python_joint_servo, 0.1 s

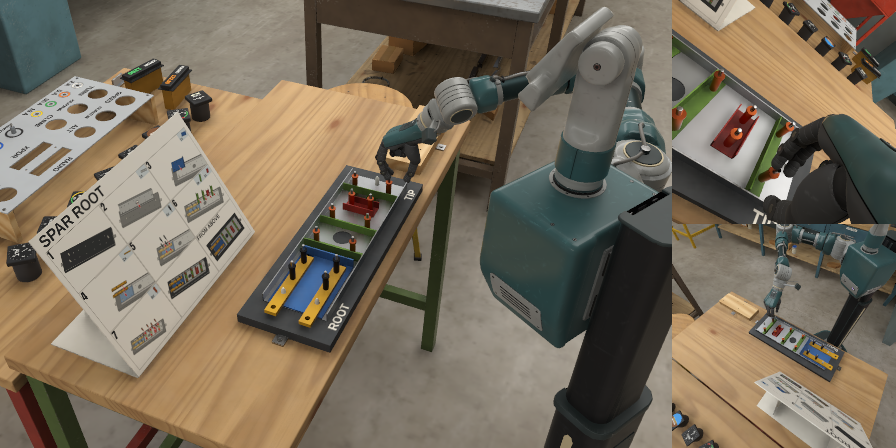R joints 97 50 -103 117 65 -53 46, 520 -66 92, -1 0 -100, 86 51 -1, 25, tips 15 26 124, 24 67 125, 6 67 125, -10 40 62, -21 39 57. Torso joints 693. Base. Camera -437 768 1013, 63 -44 -64, -58 -82 0
arm.servo_j([1.689, 0.868, -1.791, 2.041, 1.130, -0.928, 0.808])
arm.gripper.move(0.025)
arm.move_thumb(0.015, 0.026, 0.124)
arm.move_index(0.024, 0.067, 0.125)
arm.move_middle(0.006, 0.067, 0.125)
arm.move_ring(-0.010, 0.040, 0.062)
arm.move_little(-0.021, 0.039, 0.057)
torso.move(0.693)
base.move(0.000, 0.000, 0.000)

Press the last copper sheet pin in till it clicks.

arm.servo_j([1.672, 0.866, -1.797, 2.040, 1.108, -0.923, 0.816])
arm.gripper.move(0.024)
arm.move_index(0.024, 0.066, 0.125)
arm.move_middle(0.006, 0.066, 0.125)
arm.move_ring(-0.010, 0.040, 0.064)
arm.move_little(-0.022, 0.039, 0.059)
